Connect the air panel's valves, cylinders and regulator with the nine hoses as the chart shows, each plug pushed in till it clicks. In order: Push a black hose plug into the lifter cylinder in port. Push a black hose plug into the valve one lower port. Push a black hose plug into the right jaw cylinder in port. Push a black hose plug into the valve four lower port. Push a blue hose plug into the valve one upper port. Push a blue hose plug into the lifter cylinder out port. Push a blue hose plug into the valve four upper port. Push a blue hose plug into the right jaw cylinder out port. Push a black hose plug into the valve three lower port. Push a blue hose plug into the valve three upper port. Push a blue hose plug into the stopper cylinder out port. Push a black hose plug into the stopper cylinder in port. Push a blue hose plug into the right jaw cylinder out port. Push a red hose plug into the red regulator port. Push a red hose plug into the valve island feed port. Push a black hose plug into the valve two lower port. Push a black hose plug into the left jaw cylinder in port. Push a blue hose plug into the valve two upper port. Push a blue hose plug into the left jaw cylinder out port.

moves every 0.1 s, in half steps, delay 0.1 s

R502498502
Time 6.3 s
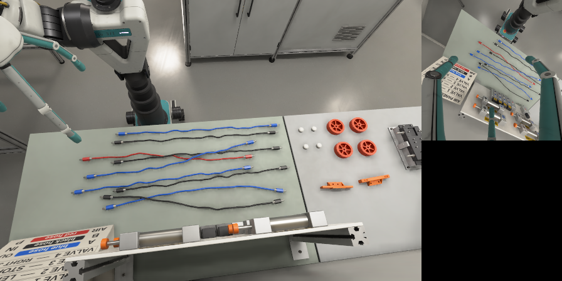C569 R431605305500600500599500517175t500404700i583548700m417548700e359563351

R514498504500500502500t500506500i495497500m505497500
R529498506499500506500t500512500i490494500m510494500e523506479
R543498508499500508500t500512500i490494500m510494500e538506473
R549498509499500510500t500511500i491495500m509495500
R539498508t500511500i490495500m510495500
Rt500511500i491495500m509495500
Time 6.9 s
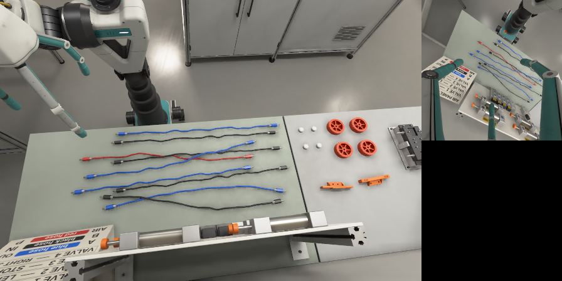C569 R437605306496600500599504517147t500421700i569540700m431540700e366563347

Rt500511500i491495500m509495500
Rt500511500i491494500m509494500
Rt500511500i491494500m509494500
Rt500511500i490494500m510494500
Rt500511500i490495500m510495500
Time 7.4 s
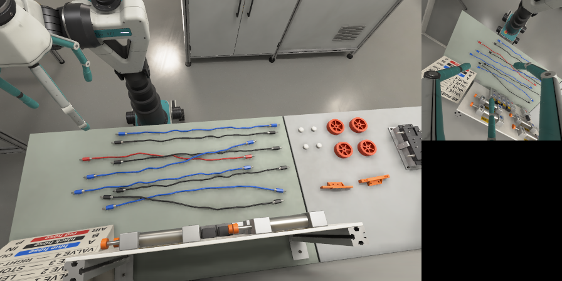C569 R439605306495600499598505517110t500440700i554531700m446531700e367563347

Rt500511500i490495500m510495500
R503496505t500512500i490494500m510494500
R505496507t500512500i490494500m510494500
Rt500512500i490494500m510494500
Rt500512500i489494500m511494500
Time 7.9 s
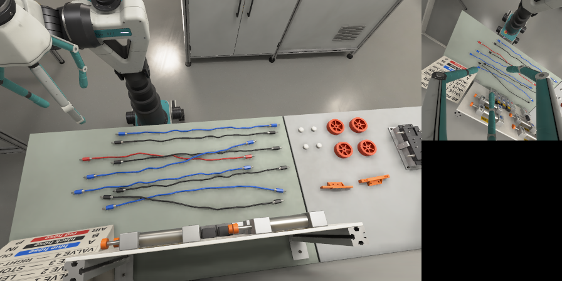C569 R439605306495600499598505517072t500460700i538522700m462522700e367563347

Rt500513500i489494500m511494500
Rt500511500i489494500m511494500
Rt500506500i495497500m505497500
Ri495497500m505497500
Rt500505498i494496498m506496498 B500501500
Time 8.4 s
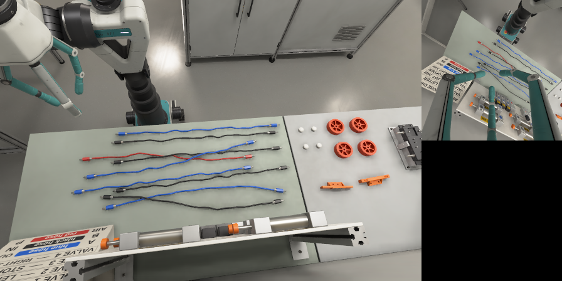C569 R439605306495600499598505517039t500476700i523514700m477514700e367563347

Rt500501500i499499500m501499500 B499506498
Rt500499500i500500501m500500501 B498515496
Ri501501501m499501501 B496524494
B494533492
B493541490
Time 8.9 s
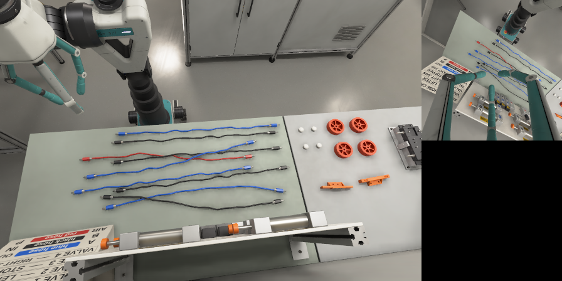C569 R443605308495600500599505515035t500477699i521512700m479512700e376563351

B493548488
B492554486
B491559485
B490563484
B489567483
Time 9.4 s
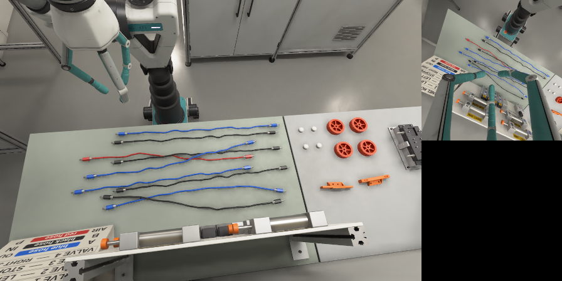C569 R466605317495600500599505511034t500476699i520512700m480512700e401563363

B489570482
B489571482
B490571482
B490570482
B490568483
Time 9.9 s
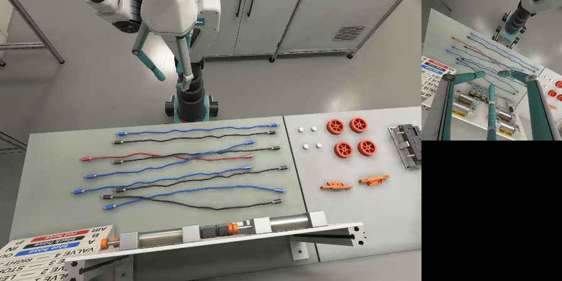C569 R496605326495600500600505504034t500476699i520512700m480512700e433563376

B489564484
B490560485
B491555486
B493549488
B494541489
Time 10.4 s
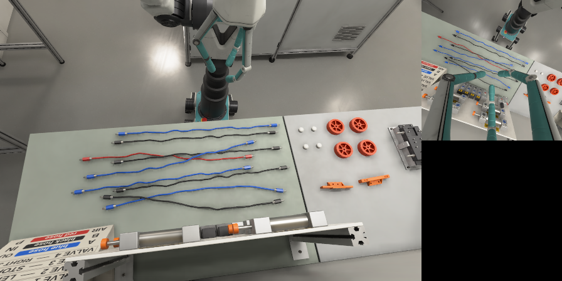C569 R522604332495600500600505498034t500476699i520512700m480512700e459563386

B495533491
B496525494
B497517496
hold
hold
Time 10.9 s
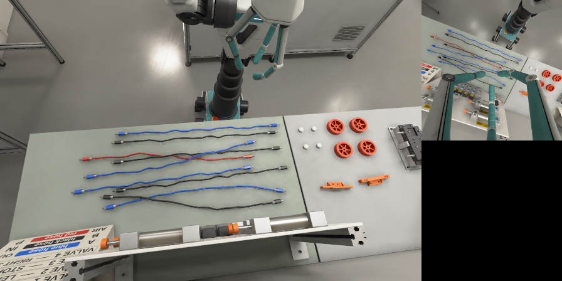C569 R534605334495600500600505496034t500476699i520512700m480512700e470563389

hold
hold
hold
hold
hold
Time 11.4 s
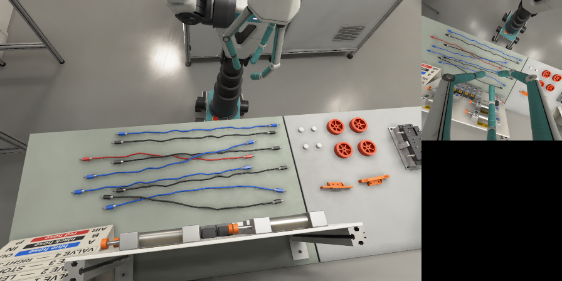C569 R532605334495600500600505496034t500476699i520512700m480512700e470563389

hold
R504500501
R501504494499502496500
R500508486499506494500
R497514477498508490500
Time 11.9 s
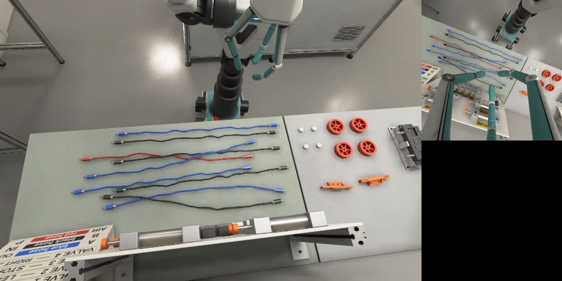C569 R533605333496600500600504495034t500476699i520512700m480512700e470564389

R497520467498512486500
R494526459497514481500
R492532448497518477500
R491538440496522473500
R488544431496526471500
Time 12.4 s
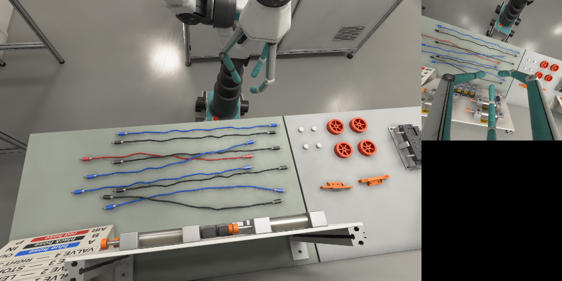C569 R532610325507600499599493486034t500476699i520512700m480512700e463568385

R485550423497528467500e440542479
R478556416497532465500
R473562409496536461500
R468568402496538459500
R461576397497542455500
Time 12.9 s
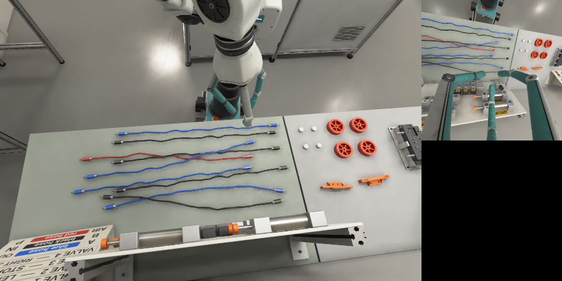C569 R529621308529595493589470466034t500476699i520512700m480512700e450578381

R453582394497546453500
R443590392497550451500
R433596393499552451500
R421604395499556449500e410596509
R410612398500558447500
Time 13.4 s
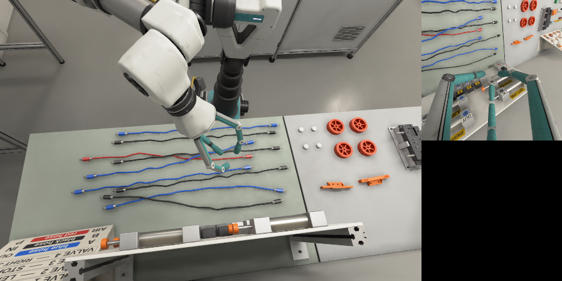C569 R520638285554581478560445442034t500476699i520512700m480512700e433595379

R397620406500562447500
R383626416500564445500
R369632426498566445500
R358632438496566445500
R350626451494568447500
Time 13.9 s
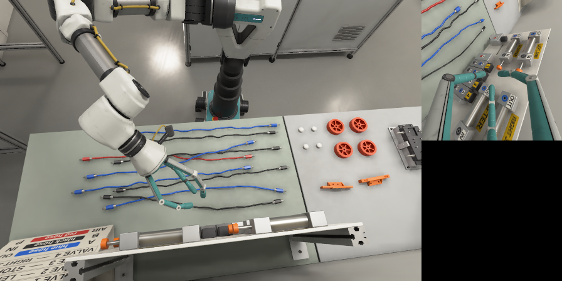C569 R498661265565559452507432427034t500476699i520512700m480512700e415616387

R346610461487566452500
R345584467478564456500e446590565
R353544468469556461500e459578559
R371496467456548467500e469564544
R398440465445536476500e481544530
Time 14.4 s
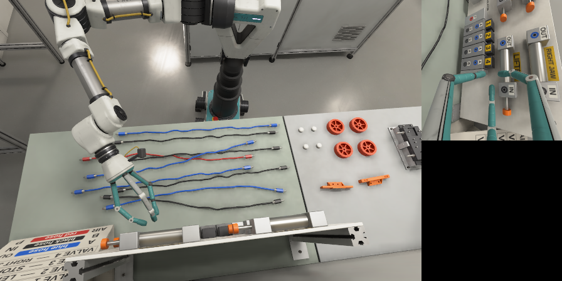C569 R467678254553531421456431443034t500476699i520512700m480512700e405632399

R436388470432522482500e492532511
R482342483423504487500e501520492
R532312505417486490500e507514479
R576302532414468495500e513504466
R612316561417452502500
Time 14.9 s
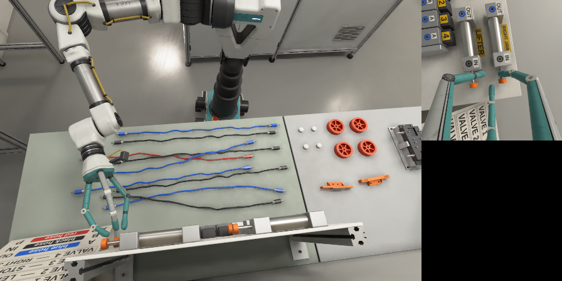C569 R457650249547485413443419483034t500476699i520512700m480512700e405636399

R633346586426440511500
R643386602436434521500
R643428610445432532500
R636472605455436544500
R622512593463440555500
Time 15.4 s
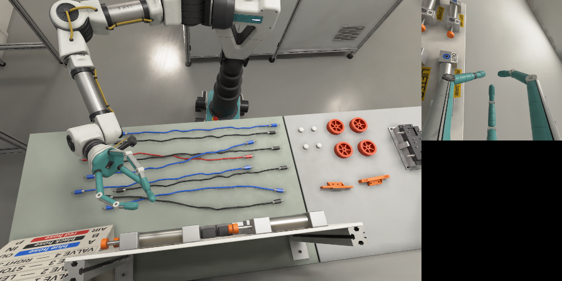C569 R481623266575459448453412501034t500476699i520512700m480512700e408634393

R606544578470448564500
R586570561475454571500
R564592546481462576500
R542608532484468581500
R519618521488474581500
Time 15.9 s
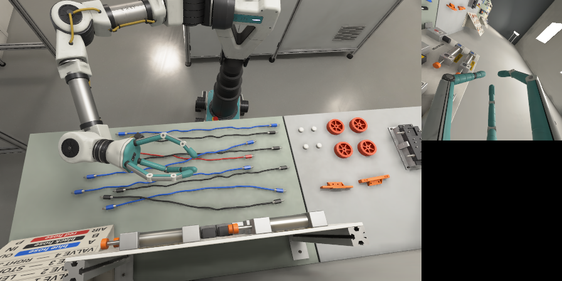C569 R503636284599495487497401511034t500476699i520512700m480512700e415626382

R498622512490478581500e524508461
R477622503494482580500e522516463
R456622496496488580500e524514463
R437616489498492581500e527490470
R423606487500494579500e531486466
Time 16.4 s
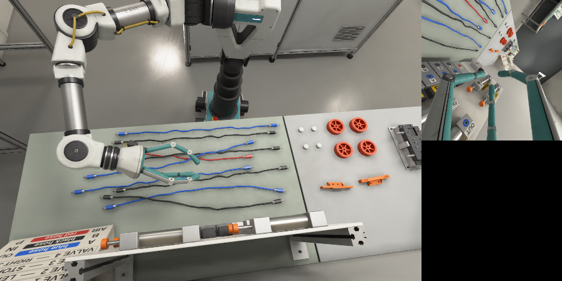C569 R500664286588547499546413519034t500476699i520512700m480512700e420625376

R412594483501498577500e531480470
R400582479501502573500e528482474
R392568480502504571500e530480472
R388556481502506567500e528482476
R386544479502508565500e528484478
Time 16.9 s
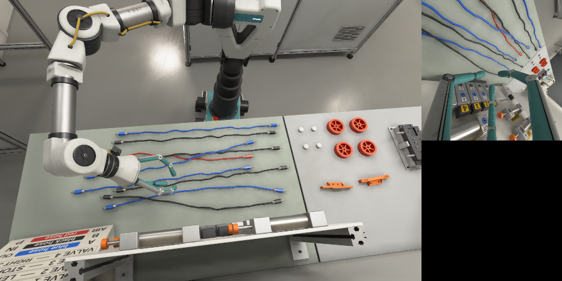C569 R478685282555584500582446518034t500476699i520512700m480512700e425621371

R386532481503510561500e528486476
R387518483504512557500e528488476
R393508484502512553500e525488479
R399500487501512549500e523488483
R407494488501512545500e522490485
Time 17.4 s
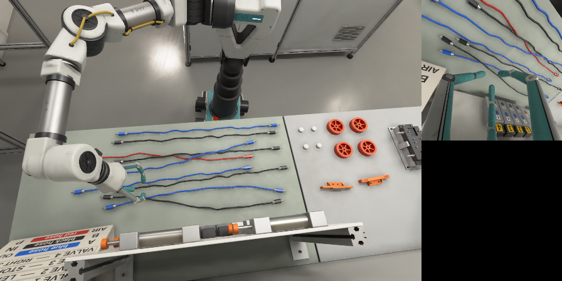C569 R453692278518598500598482511034t500476699i520512700m480512700e430617368

R414490491500512540500e518494485
R424488495501512536500e516496488
R432486496499510532500e514498486
R442484497500508526500e514498490
R454484497501508522500e514502488
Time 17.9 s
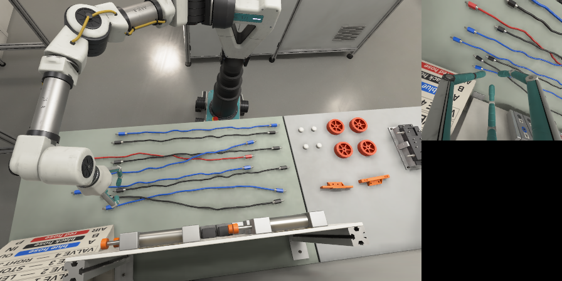C569 R434691276493600500600507503034t500476699i520512700m480512700e432615366

R466486499500506516500
R476490500500504512500
R486492502499502508500
hold
hold
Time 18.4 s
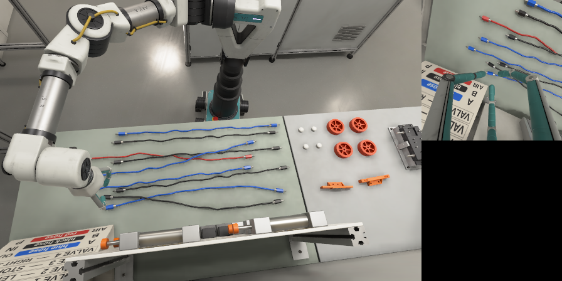C569 R427689275484599500599516500034t500476699i520512700m480512700e433615366

hold
hold
hold
R501496504
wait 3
R502518502
R502540502e491538491
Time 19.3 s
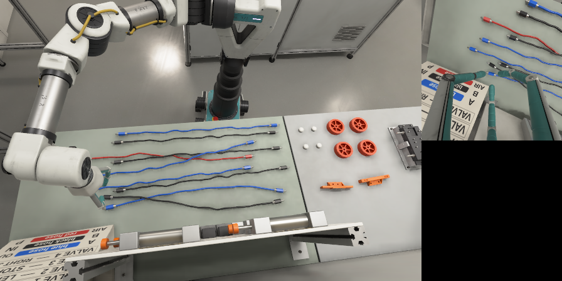C569 R427689276483599500599517500034t500476699i520512700m480512700e433615366

R500576502e488554488
R500596502e484570487
R498594502e487564492
R497574504
R500542502
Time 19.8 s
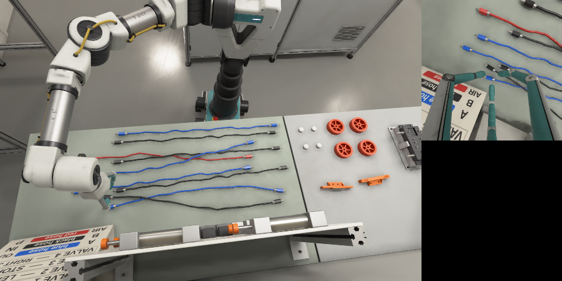C569 R426705275483599500599517500034t500476699i520512700m480512700e431623365

hold
hold
hold
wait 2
R499512504t500504500i496497500m504498500
R495528503t500509498i487492496m513492496
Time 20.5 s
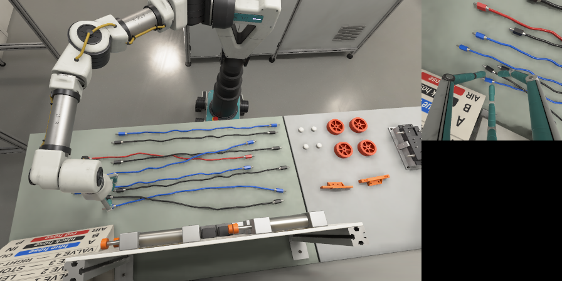C569 R426709275483599500599517500034t500477699i520512700m480512700e430626365

R491546503t500501500i498499500m502499500
R492554501t500504499i495497498m505497498
R496554501t500499502i505503502m496502502
R498546502500500502500t500500501
R501534504
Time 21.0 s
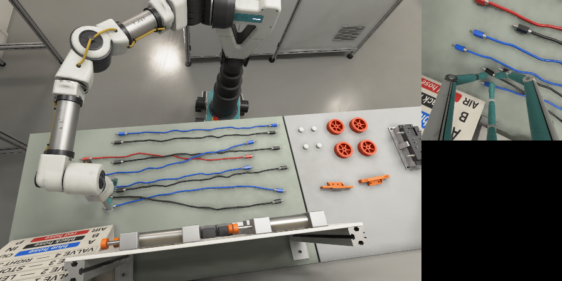C569 R425718275483599500599517500021t500482699i514508699m486508699e429631364

R502522502t500499500
R504514503
R504508503
hold
hold
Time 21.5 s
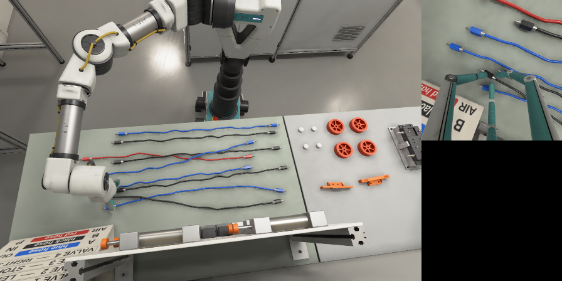C569 R425722275482598500598518500025t500481699i517509700m484509700e430632363

R502508502
hold
R499510504
R495510503
R493512503
R491512503t500500501
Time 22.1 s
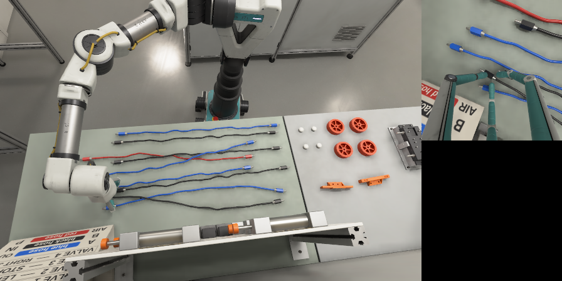C569 R424722275481598500598519500024t500482699i517510700m484509700e430633363

R491512503502500502500
R493514503501500506500t500498502
R497516504502500512500t500496502
R499516504502500516500t500494503
R499516504500500514500t500493503
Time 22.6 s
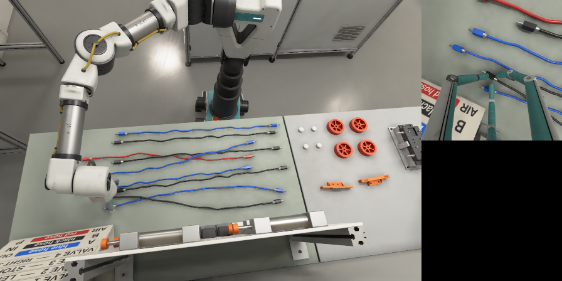C569 R423722275476597500597524500022t500486698i517510700m484509700e431632362

Rt500492503
Rt500492503
Rt500492503
hold
Rt500499501
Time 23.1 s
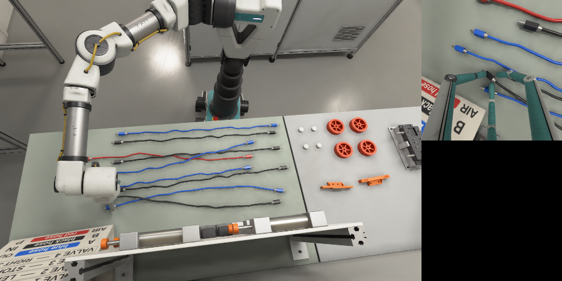C569 R423723275472596499596528500027t500478701i516509700m484509700e431632362

Rt500501500i499500500m501499500
R497510504501500506500t500503499i495497500m505497500
R499512504501500518500e512512488
R502514502502500529500i495497500m505497500
R504516503501500535500i495497500m505497500
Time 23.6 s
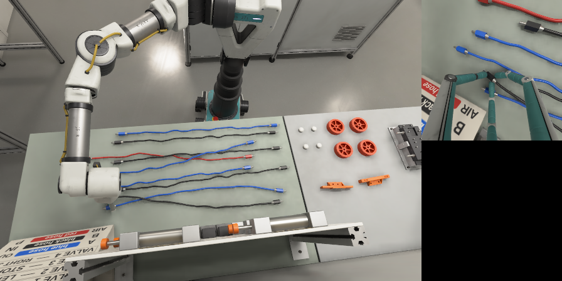C569 R422724275465594500594535500018t500481699i512507700m489506700e433632361

R503516505501500536500i499500500m505497500
R501518504501500536500t500502500i498500499m503499499e532516472
R501520504501500535500t500509497i490496496m510496496e532522472
R499520504501502533500t500511497i488495497m511496496e534524473
R501516504500502524500t500512496i488496497m512497496e528520478
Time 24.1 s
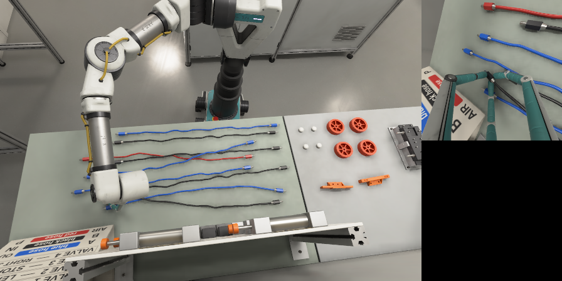C569 R422724275444583500583556499013t500481699i510503698m492502699e439632356

Rt500513496i487496496m513497495
R502514502t500513496i485497495m514497495
Rt500513496i482496494m515496494
R499510504502500502500t500515495i481496493m516496494
R500504502t500516495i480495493m518495493
R500494502t500517495i478495492m519494493
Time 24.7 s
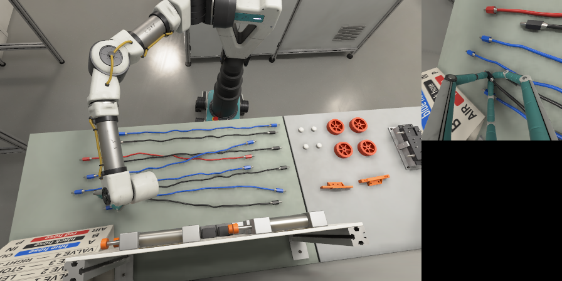C569 R422724275439579500579561499011t500482698i510502699m493501698e441633355

R499484504t500517494i477493491m520493491
R501466504t500517494i475491490m522492490
R501448504t500516494i475488488m525489488
R504432503i473486487m526487487
R504432503t500516494i472485486m528486486
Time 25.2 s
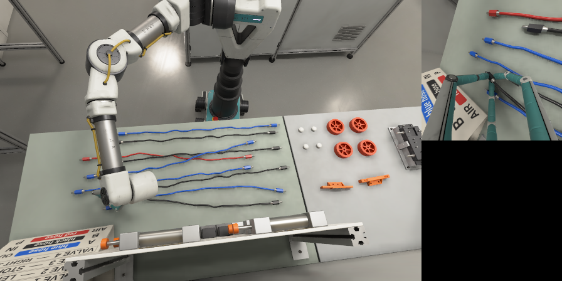C569 R421721275438579500579562499010t500486697i509505699m492504699e440631355

R504444503t500517494i471485485m529486485
Rt500518494i469485485m530485485
Rt500519493i468484483m532485483
Rt500520493i467483483m533484483
Rt500521492i465482481m534483481
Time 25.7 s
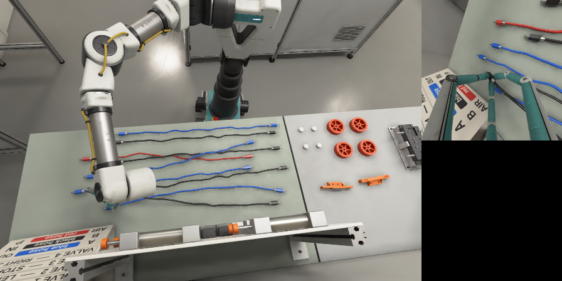C569 R421711275438579500579562499009t500486697i509505699m493504699e440626357

Rt500522492i464482481m536483481
Rt500523491i463481479m537482479
R502496502i462481478m538482478
Rt500524490i460480477m539481477
Rt500525490i459479476m541480476
Rt500526490i458478475m542480475
Rt500526489i457478474m543479473
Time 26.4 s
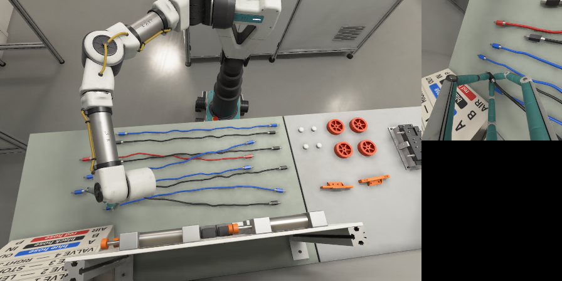C569 R421711275438579500579562499009t500487697i509505699m493504699e440626357

Rt500527489i456477473m544478473
Rt500528488i454477471m545478471
Rt500529488i453476470m547477470
Rt500529487i452476469m548477469
Rt500530487i451475468m549476468
R507494505500494502500i451474467m550476466
R515488506498486502500
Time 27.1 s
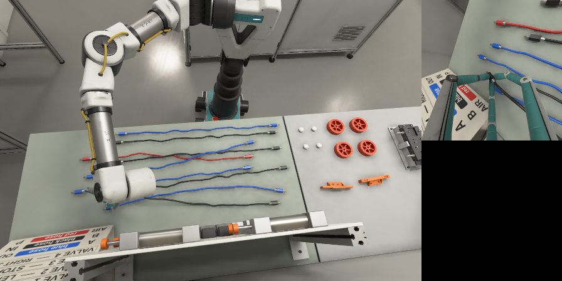C569 R421711275438579500579562499008t500488696i509506699m493505699e439626357

R525480512497472506500
R534472515495462507500
R540468518495454507500i450475467e453480544
R542466518495452509500e453486544
R542466518495450509500
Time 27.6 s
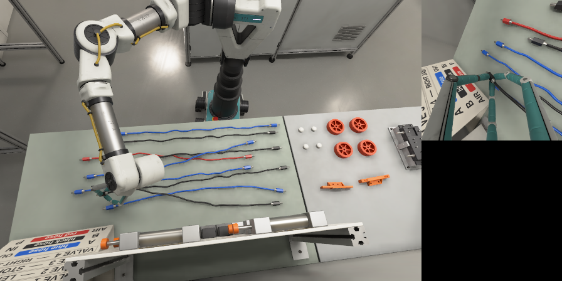C569 R426707276437576484575565515008t500488696i509506699m493505699e432621364

R542466518495450509500
R542464516495450509500
R540464518495450509500
R540466518495450509500
R540466518495450509500t500529488i449475466m551477466
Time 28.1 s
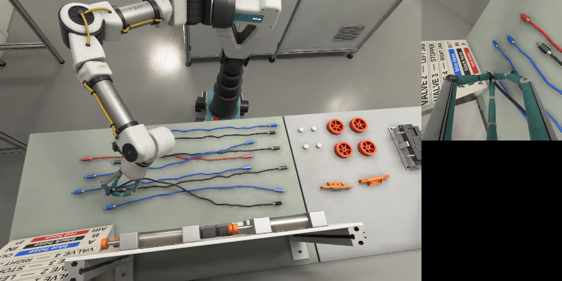C569 R434700278442571460561571536008t500488696i509506699m493505699e424618374

R540466518495450509500e459490557
R540466518495450509500e455502560
R538466518495450507500e450520563
R536466517493450507500e447526569
R534464517493450509500e449528571
